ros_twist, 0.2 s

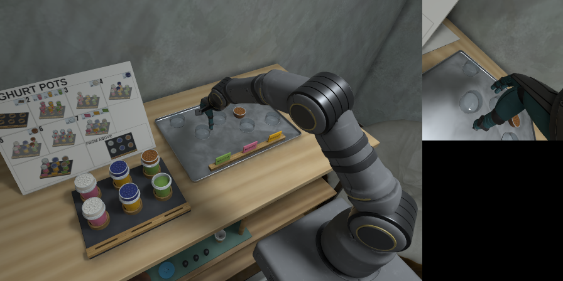R 615 85 95, -1 0 -100, 99 -17 -1, 69, tips 12 -2 105, 18 79 105, 3 80 106. Base. Camera 6 435 738, 58 -36 -73, -48 -88 5

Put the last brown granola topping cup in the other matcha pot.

twist: {linear: {x: 0.079, y: -0.273, z: -0.035}, angular: {x: 0.00, y: -0.01, z: -0.72}}
gripper: {position: 0.069}
thumb: {thumb_x: 0.000, thumb_y: 0.000, thumb_z: 0.000}
index: {index_x: 0.000, index_y: 0.000, index_z: 0.000}
middle: {middle_x: 0.000, middle_y: 0.000, middle_z: 0.000}
cmd_vel: {linear: {x: 0.000, y: 0.000}, angular: {z: 0.00}}
